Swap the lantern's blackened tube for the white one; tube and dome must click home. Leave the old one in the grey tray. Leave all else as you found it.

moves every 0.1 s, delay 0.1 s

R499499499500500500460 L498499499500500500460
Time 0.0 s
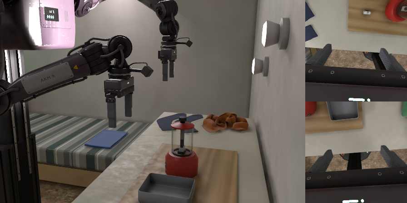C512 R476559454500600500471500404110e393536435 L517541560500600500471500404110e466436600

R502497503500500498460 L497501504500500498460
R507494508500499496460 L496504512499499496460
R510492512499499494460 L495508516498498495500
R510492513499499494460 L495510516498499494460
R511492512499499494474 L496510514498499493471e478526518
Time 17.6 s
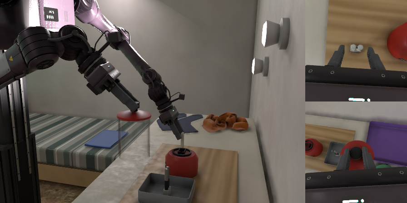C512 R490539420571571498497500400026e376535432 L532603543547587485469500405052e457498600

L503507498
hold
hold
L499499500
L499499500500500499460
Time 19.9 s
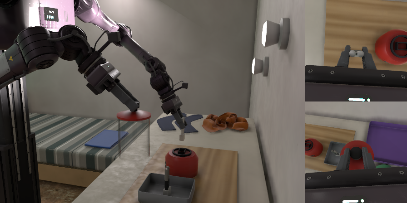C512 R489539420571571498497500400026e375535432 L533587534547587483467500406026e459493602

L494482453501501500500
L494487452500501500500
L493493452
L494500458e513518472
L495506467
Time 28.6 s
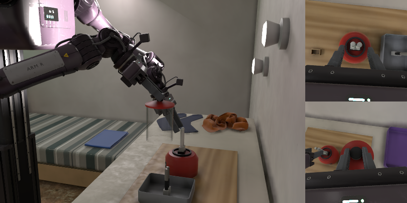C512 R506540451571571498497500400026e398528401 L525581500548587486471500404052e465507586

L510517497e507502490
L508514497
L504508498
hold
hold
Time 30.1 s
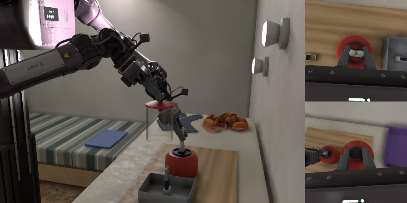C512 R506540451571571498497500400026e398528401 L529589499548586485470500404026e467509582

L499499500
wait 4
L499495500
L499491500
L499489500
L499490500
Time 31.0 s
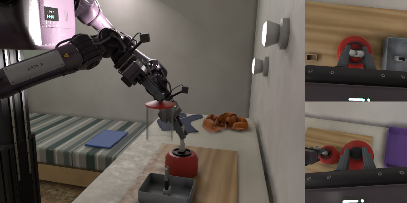C512 R507540451571571498497500400026e398528401 L529587499548586485470500404026e467508582

hold
hold
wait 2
L499500499
L499502499
L498504500
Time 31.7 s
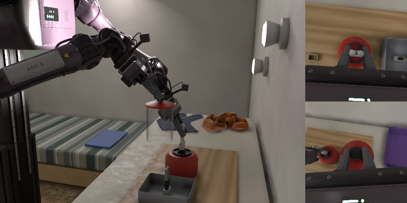C512 R507540451571571498497500400026e398528401 L529585499548586485470500404026e467508583

L498505500
L499505500
L499504500
L499504500
L499505499
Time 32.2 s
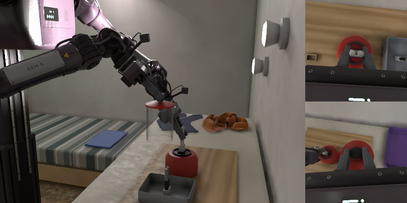C512 R507540451571571498497500400026e398528401 L529588499548586485470500404026e467509582

L499505499
L499506500
L499508500
L499511500500500501500
L499513500
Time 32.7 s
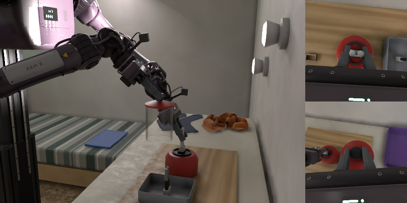C512 R506539451571571498497500400026e398527401 L529589499549586485471500404026e467509582

L500500500500500500500
hold
hold
hold
hold
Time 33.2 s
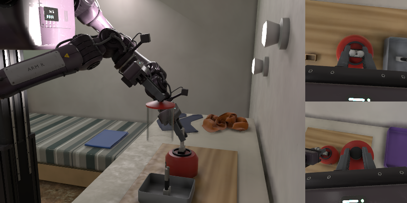C512 R507540451571571498497500400026e398528402 L529589499548586485471500404026e467509582

hold
L499498499
hold
L499497499
hold
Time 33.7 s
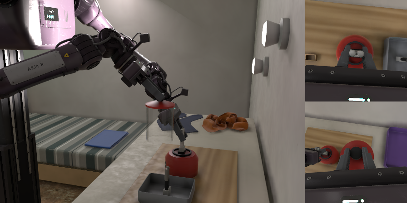C512 R507540451571571498497500400026e398528401 L529589499548586485471500404026e467509582

hold
L498499500
hold
hold
hold
L498499500500500500526
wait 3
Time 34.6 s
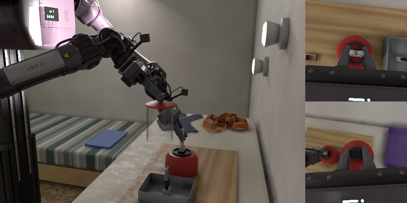C512 R507540451571571498497500400026e398528401 L529589499549586485471500404029e467509582

L499499500
hold
hold
hold
L495492501
L491483502
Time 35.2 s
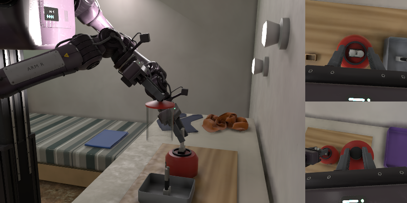C512 R507540451571571498497500400026e398528401 L529589499548586485471500404052e467509582

L486475504
L483470506
L483469510
R499499501 L484473517501500501500
R502500508 L491484531
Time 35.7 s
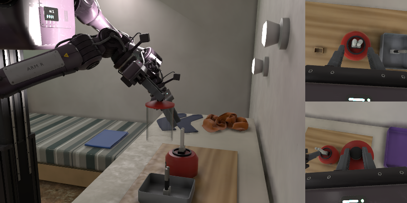C512 R506540451571571498497500400026e398528401 L522575502549586485471500404052e464506588

R507500518 L498495543e490471531
R513500530 L502501550e488464533
R517499540 L503502551
R519499546 L503501551
R520500548 L502500549
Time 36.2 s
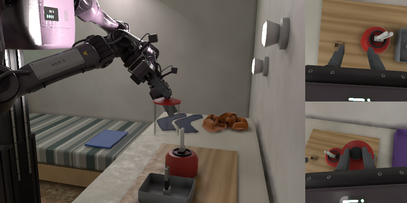C512 R513540466571571498497500400026e412525402 L521572527548587486471500404052e457490604

R520500548 L501500546
R519499546 L501501541
R518499544 L501500531
R517499541 L500499519
R512499530 L499499509
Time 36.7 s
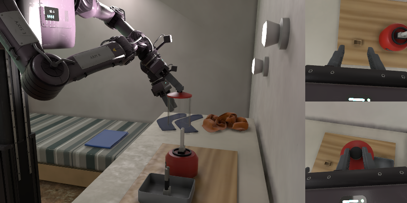C512 R524540490571571498497500400026e434520418 L523573548548587486471500404052e451473612

R507499519
R502499508
R499499502
L498499498
hold
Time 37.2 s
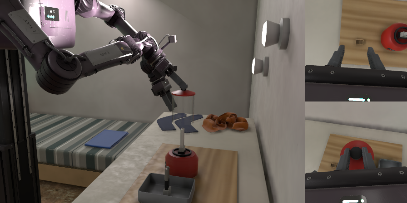C512 R529541500571571498497500400026e440518427 L523573551548587486471500404052e451471613

R499500499
R499506498501500500500
R499513497502500500500
R498522495503500500500
R498529494503500499500
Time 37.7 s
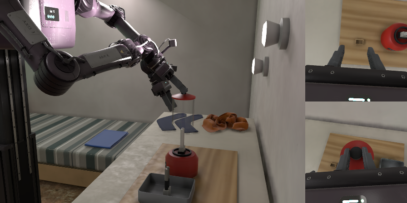C512 R529545499571571500497502400026e438519426 L523573551548587486471500404052e451471613

R498534494503500499500
R498534494504500500500
R498531495
R498525496502500500500e497503499
R498518498e499501499
